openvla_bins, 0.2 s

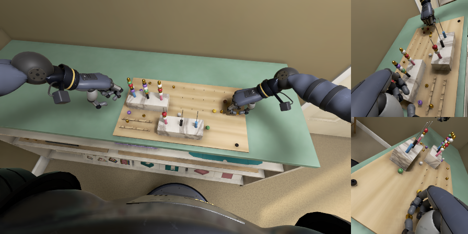R 266 -14 680, -1 56 83, -100 -7 4, 1, tips 17 34 106, 19 57 108, 7 43 68, -10 41 61, -21 40 55. L -227 -50 547, 4 55 83, -79 52 -31, 10, tips 18 -29 106, 18 -65 108, 7 -44 74, -10 -40 66, -21 -39 60. Base. Head 8 60. Camera 609, 0 -50 -86

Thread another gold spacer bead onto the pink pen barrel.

104 122 109 128 138 145 1 129 129 127 128 128 128 128 128 126 128 128 128 128 128 127 128 128 128 128 128 128 28 128 128 128 128 128 128 128 128 128 128 128 128 128 128 128 128 128 128 128 128
